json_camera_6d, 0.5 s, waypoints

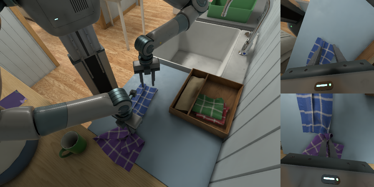R -41 175 677, 11 58 81, 83 39 -40, 8. L 44 -55 812, 10 59 80, 99 -13 -2, 48. Base. Camera 669, -11 -58 -81
{"right": {"position": [-0.041, 0.175, 0.677], "rotation": [0.549, -0.713, 0.436, 0.828, 0.393, -0.399], "gripper": 0.008}, "left": {"position": [0.044, -0.055, 0.812], "rotation": [-0.092, -0.799, 0.595, 0.991, -0.131, -0.022], "gripper": 0.048}, "base": [0.000, 0.000, 0.000]}

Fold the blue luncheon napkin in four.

{"right": {"position": [-0.041, 0.176, 0.677], "rotation": [0.549, -0.714, 0.435, 0.828, 0.393, -0.400], "gripper": 0.000}, "left": {"position": [0.049, -0.052, 0.815], "rotation": [-0.475, -0.676, 0.563, 0.875, -0.433, 0.218], "gripper": 0.041}, "base": [0.000, 0.000, 0.000]}
